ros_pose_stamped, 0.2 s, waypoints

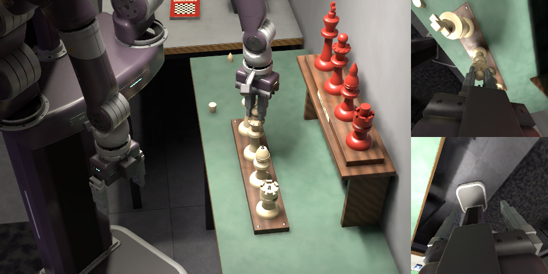R 315 -151 202, 0 0 -100, 0 -100 0, 94. L 353 277 166, 0 0 -100, 99 13 0, 22. Base. Camera 1049 -726 1163, -49 57 -66, 77 64 -2
right_pose: {position: {x: 0.3152, y: -0.1515, z: 0.2019}, orientation: {x: 1.000, y: 0.000, z: -0.001, w: 0.000}}
right_gripper: {position: 0.0940}
left_pose: {position: {x: 0.3533, y: 0.2770, z: 0.1655}, orientation: {x: 0.660, y: 0.752, z: 0.002, w: 0.001}}
left_gripper: {position: 0.0221}
base: {forward: 0.0000, left: 0.0000, turn_left: 0.000}

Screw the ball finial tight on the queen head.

right_pose: {position: {x: 0.3152, y: -0.1517, z: 0.2018}, orientation: {x: 1.000, y: 0.000, z: -0.001, w: 0.000}}
left_pose: {position: {x: 0.3535, y: 0.2767, z: 0.1656}, orientation: {x: 0.822, y: 0.569, z: 0.001, w: 0.002}}
left_gripper: {position: 0.0003}
base: {forward: 0.0001, left: 0.0000, turn_left: 0.000}
